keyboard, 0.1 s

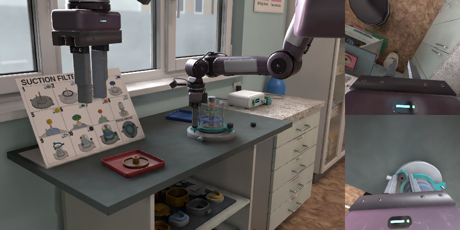R 91 367 1320, 0 100 0, 10 0 100, 32. L -122 103 533, 0 100 0, -37 0 -93, 30. Base. Camera 438, 0 25 97, 100 -1 0

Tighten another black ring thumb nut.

R> x20
